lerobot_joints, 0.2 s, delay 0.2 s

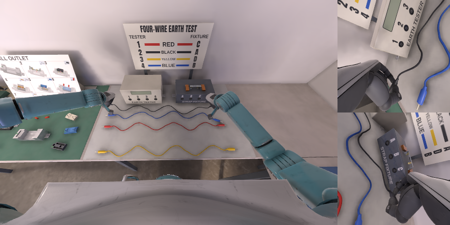R joints 26 29 -30 100 7 -69 5, 535 -271 48, 13 -40 -91, 94 35 -2, 2, tips 18 34 106, 19 57 108, 7 45 62. L joints 77 53 -105 91 27 -48 50, 555 357 48, 9 41 -91, -97 26 2, 2, tips 18 -34 106, 18 -57 108, 7 -44 63. Torso joints 347. Base. Head -1 56. Camera 126 -1 589, 56 -1 -83, -1 -100 0
{"right_j1.pos": 25.7, "right_j2.pos": 29.0, "right_j3.pos": -30.1, "right_j4.pos": 99.7, "right_j5.pos": 7.1, "right_j6.pos": -69.5, "right_j7.pos": 4.8, "right_grip.pos": 2, "right_thumb_x.pos": 17.9, "right_thumb_y.pos": 34.0, "right_thumb_z.pos": 106.1, "right_index_x.pos": 18.6, "right_index_y.pos": 57.1, "right_index_z.pos": 107.9, "right_middle_x.pos": 6.5, "right_middle_y.pos": 44.7, "right_middle_z.pos": 62.4, "left_j1.pos": 77.1, "left_j2.pos": 52.8, "left_j3.pos": -104.6, "left_j4.pos": 91.3, "left_j5.pos": 26.9, "left_j6.pos": -48.1, "left_j7.pos": 49.9, "left_grip.pos": 2, "left_thumb_x.pos": 17.6, "left_thumb_y.pos": -34.1, "left_thumb_z.pos": 106.4, "left_index_x.pos": 18.4, "left_index_y.pos": -57.3, "left_index_z.pos": 107.9, "left_middle_x.pos": 6.7, "left_middle_y.pos": -44.3, "left_middle_z.pos": 63.4, "t1.pos": 346.6, "forward.pos": 0.0, "left.pos": 0.0, "turn_left.pos": 0.0, "pan.pos": -0.6, "tilt.pos": 55.9}

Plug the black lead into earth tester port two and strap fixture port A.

{"right_j1.pos": 29.7, "right_j2.pos": 30.5, "right_j3.pos": -34.3, "right_j4.pos": 101.7, "right_j5.pos": 17.3, "right_j6.pos": -68.0, "right_j7.pos": -7.1, "right_grip.pos": 0, "right_thumb_x.pos": 18.0, "right_thumb_y.pos": 38.0, "right_thumb_z.pos": 104.1, "right_index_x.pos": 19.4, "right_index_y.pos": 52.3, "right_index_z.pos": 105.7, "right_middle_x.pos": 6.5, "right_middle_y.pos": 44.7, "right_middle_z.pos": 62.3, "left_j1.pos": 82.5, "left_j2.pos": 54.7, "left_j3.pos": -109.4, "left_j4.pos": 97.6, "left_j5.pos": 30.4, "left_j6.pos": -40.6, "left_j7.pos": 37.8, "left_grip.pos": 0, "left_thumb_x.pos": 17.7, "left_thumb_y.pos": -39.1, "left_thumb_z.pos": 104.3, "left_index_x.pos": 18.9, "left_index_y.pos": -52.6, "left_index_z.pos": 105.6, "left_middle_x.pos": 6.7, "left_middle_y.pos": -44.5, "left_middle_z.pos": 63.3, "t1.pos": 346.0, "forward.pos": 0.0, "left.pos": 0.0, "turn_left.pos": 0.0, "pan.pos": -0.8, "tilt.pos": 55.9}
